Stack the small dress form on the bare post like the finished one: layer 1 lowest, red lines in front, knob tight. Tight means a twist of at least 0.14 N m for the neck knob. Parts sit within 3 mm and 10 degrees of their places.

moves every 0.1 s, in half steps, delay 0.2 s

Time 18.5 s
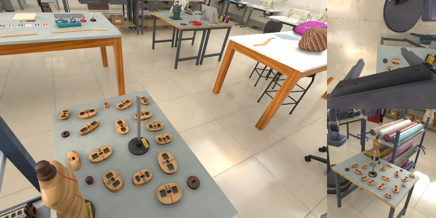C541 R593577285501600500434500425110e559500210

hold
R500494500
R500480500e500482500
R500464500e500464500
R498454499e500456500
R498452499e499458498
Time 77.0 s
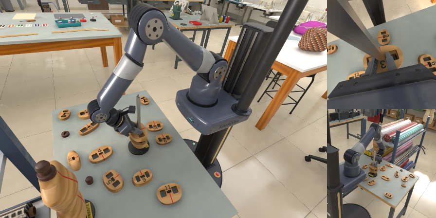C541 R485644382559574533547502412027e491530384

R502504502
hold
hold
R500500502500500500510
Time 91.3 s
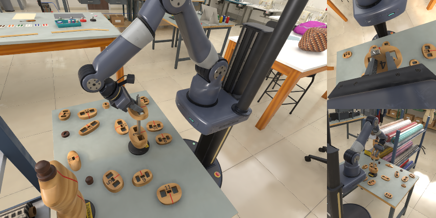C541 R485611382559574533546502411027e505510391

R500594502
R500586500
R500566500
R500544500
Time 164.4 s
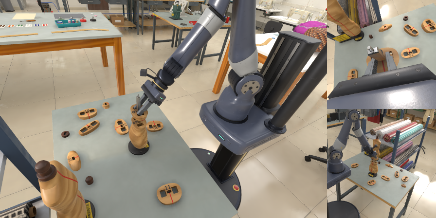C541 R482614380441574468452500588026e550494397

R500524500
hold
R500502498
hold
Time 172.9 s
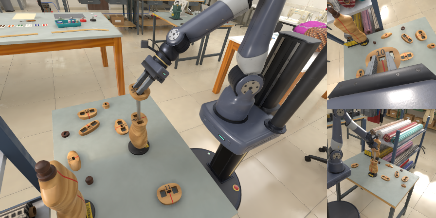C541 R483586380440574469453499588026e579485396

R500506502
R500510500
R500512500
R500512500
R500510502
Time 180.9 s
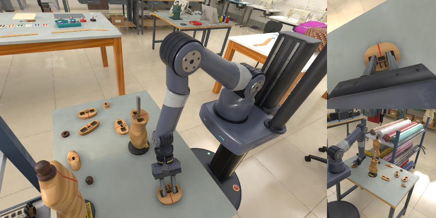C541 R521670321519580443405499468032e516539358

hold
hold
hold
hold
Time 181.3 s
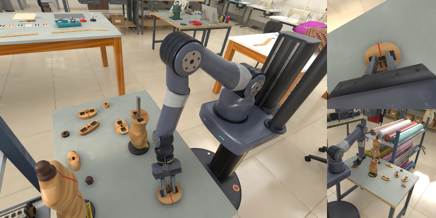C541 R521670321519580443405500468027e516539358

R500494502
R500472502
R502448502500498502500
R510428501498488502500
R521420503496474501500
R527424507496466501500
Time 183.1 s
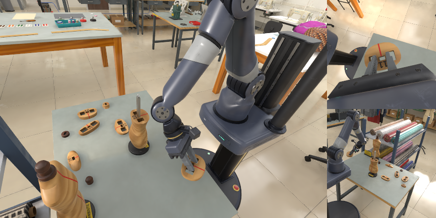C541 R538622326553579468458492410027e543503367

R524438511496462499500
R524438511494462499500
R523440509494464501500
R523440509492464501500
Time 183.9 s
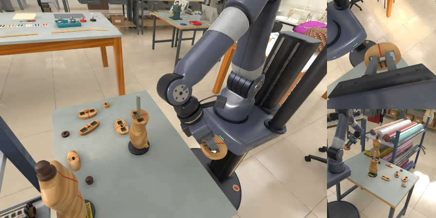C541 R548595330562578496513484402027e560493372

hold
R500498502
hold
hold
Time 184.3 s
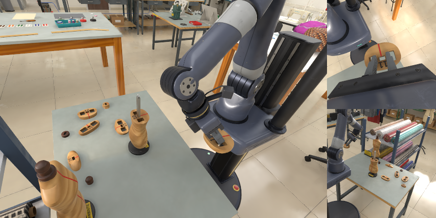C541 R550590331563578500523482404027e563491373

B502494500
B505482500
B508470500
B511459500
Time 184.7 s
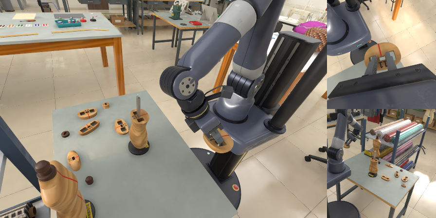C541 R549590332563578501523482404027e563491373

B514451500
B516444501
B517441501
B518439500
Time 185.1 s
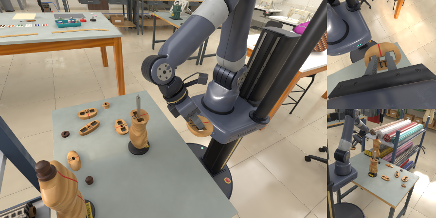C541 R535590347563578500523482404027e551491387

B517441500
B516445500
B513452500
B511461500
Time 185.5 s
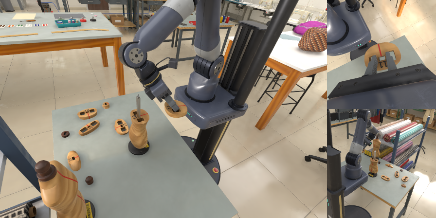C541 R517590367563578500523482404027e533491406

B508472500
B504485500
hold
hold
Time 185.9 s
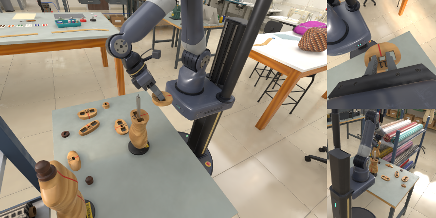C541 R506590379563578500523481404027e520491420

hold
hold
hold
R485484508506494503500
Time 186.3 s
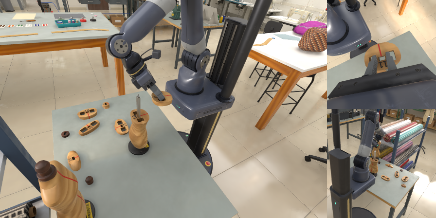C541 R507590379563578500523482404027e520491421

R465468513513488506500
R447458513515482510500
R433458513516478512500
R422474508515474510500
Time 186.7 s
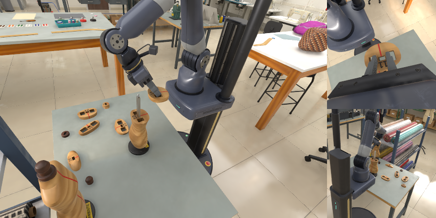C541 R501586381560580509529489405027e520491421

R424498504513476506500
R452520502508484503500
R484532502
R500522502
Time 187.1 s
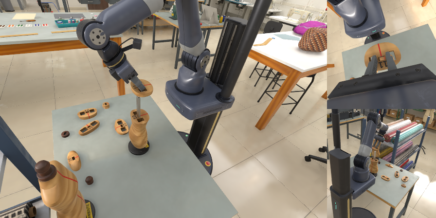C541 R486582382552581527545500411027e514495415

R502506502498500502500
hold
hold
R500500502
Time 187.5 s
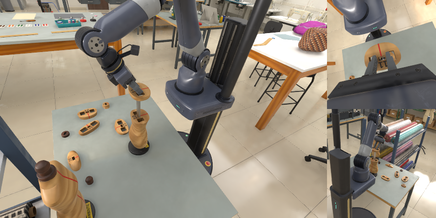C541 R485586382551582528547501412027e511497413

R501504504
R501508504
R501510504
R500510502
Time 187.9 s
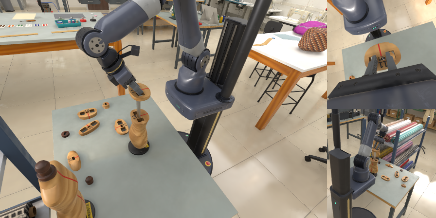C541 R485586382551582528547501411027e511497413

R500510502
R500510502
R501510504
R501510504
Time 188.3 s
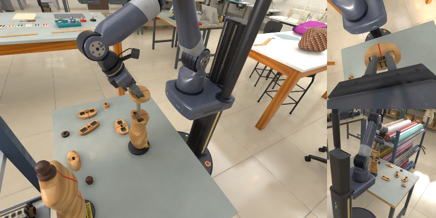C541 R485589382551582528547501411027e511498413

R500510502
R500510502
hold
hold
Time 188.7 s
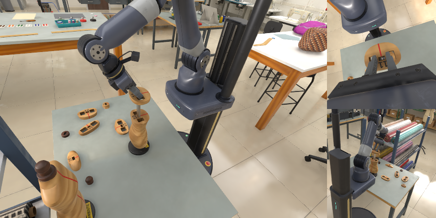C541 R485591382551582528546501411027e510499412

hold
R500520502
R500546502
R498568502
R500578502
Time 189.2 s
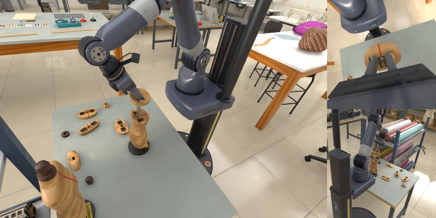C541 R485593382551582528546501411027e509499411

R500576502
R500566502
R500546502
R500526502
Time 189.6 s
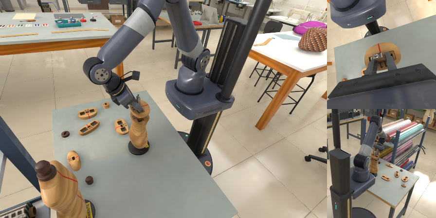C541 R485609382551581528547501412027e503505406

hold
hold
R500500502500500500510
R500500502500500500506
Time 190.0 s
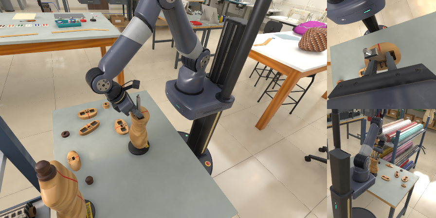C541 R485616382551581528547501412027e500508404

hold
hold
hold
hold
R498494500
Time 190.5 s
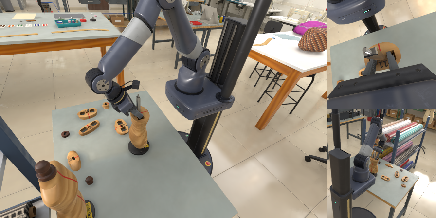C541 R485616382551581528547501412033e500509404

R490482497
R479466493500502500500
R460446487500504500500
R444440489500508500500
R433472515500520502500
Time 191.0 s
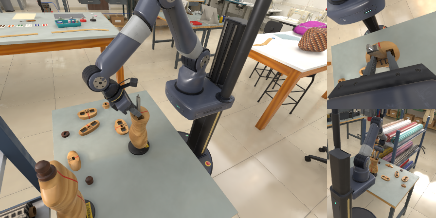C541 R482612381551581528546501411033e500508404

R429514541502532504500
R427540556502538502500
R431546557502538502500
R431546557502538504500
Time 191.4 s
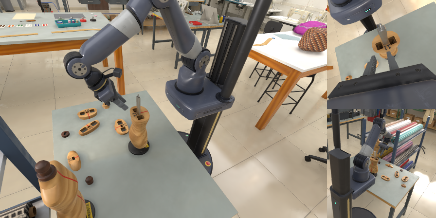C541 R468607383553582521533503406033e494510409

R431544557503538506500
R431544557503538506500
R431546557501536504500
R431546559501536504500
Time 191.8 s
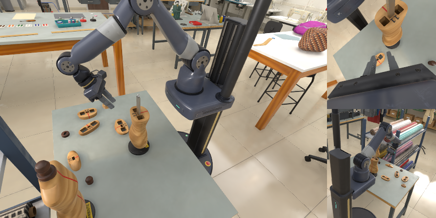C541 R453617396556583506504505400033e482518417

R433546559503538506500
R435546557503538506500
R435546559501538506500
R433546559501538506500
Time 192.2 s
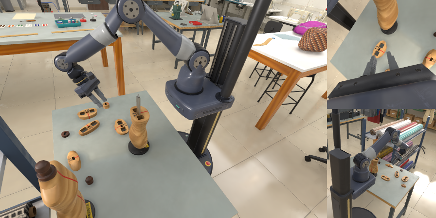C541 R437627408553584491476505403033e472527428

R433546559503538506500
R433546557501538506500
R435546559501536506500
R435548559501536506500
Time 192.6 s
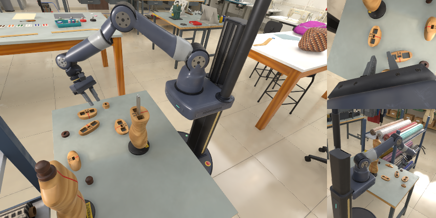C541 R422638421546586478449505414033e464539439

R435546557501538508500
R437548557503538508500
R442550552503536508500
R463552529501524506500
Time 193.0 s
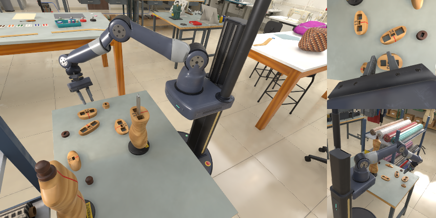C541 R408648434534588467427503432033e459553449

R487548506501514504500
R499530494
hold
hold
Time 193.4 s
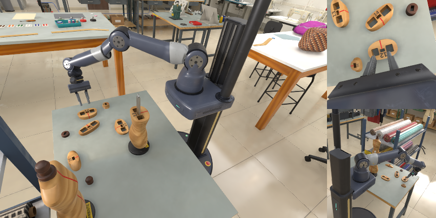C541 R399659441524589462415501448033e458565455

R502498500
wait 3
R504498499
hold
hold
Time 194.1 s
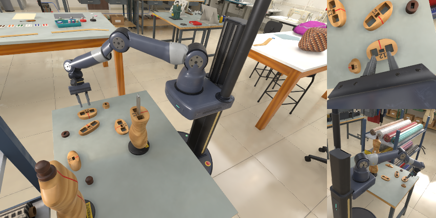C541 R399661440524590462415501448033e458566454

hold
R507516489
R512534480
R513542478
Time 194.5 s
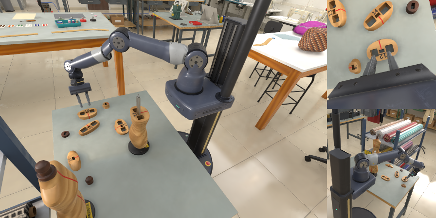C541 R399661440523590462414501448033e458565454

R510536483
R507520491
R504506498
hold
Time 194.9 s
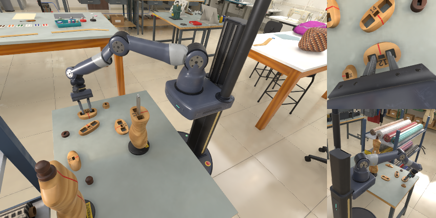C541 R401670436524590462415501448033e457569452

R502498500
R502498500500500500467
hold
hold
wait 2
